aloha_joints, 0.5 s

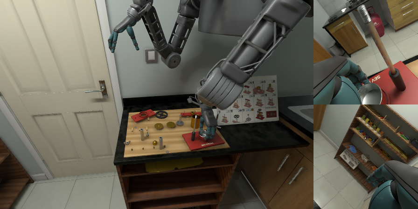R joints 10 11 -9 144 7 -115 16, 412 -206 1342, 0 0 -100, 100 0 0, 96, tips 15 -12 123, 21 106 124, 4 106 125, -13 107 122. L joints 34 -2 -131 86 43 -99 -150, 75 47 916, 6 -3 -100, -7 -100 3, 48, tips 14 -17 124, 24 -80 126, 6 -79 125, -10 -43 56. Torso joints 684. Base. Camera 515 525 1465, -28 -81 -51, -94 34 -2
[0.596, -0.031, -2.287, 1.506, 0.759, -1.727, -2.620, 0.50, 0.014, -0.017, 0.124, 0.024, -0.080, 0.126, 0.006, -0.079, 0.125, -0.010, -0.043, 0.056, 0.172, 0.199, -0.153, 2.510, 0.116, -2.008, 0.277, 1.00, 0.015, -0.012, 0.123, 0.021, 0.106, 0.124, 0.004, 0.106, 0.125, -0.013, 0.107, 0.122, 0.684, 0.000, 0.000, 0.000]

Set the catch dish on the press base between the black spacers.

[0.574, -0.017, -2.264, 1.497, 0.729, -1.736, -2.639, 0.62, 0.015, -0.009, 0.124, 0.024, -0.087, 0.126, 0.006, -0.085, 0.125, -0.010, -0.042, 0.057, 0.171, 0.199, -0.153, 2.510, 0.115, -2.007, 0.277, 1.00, 0.015, -0.012, 0.123, 0.021, 0.106, 0.124, 0.004, 0.106, 0.125, -0.013, 0.107, 0.122, 0.684, 0.000, 0.000, 0.000]
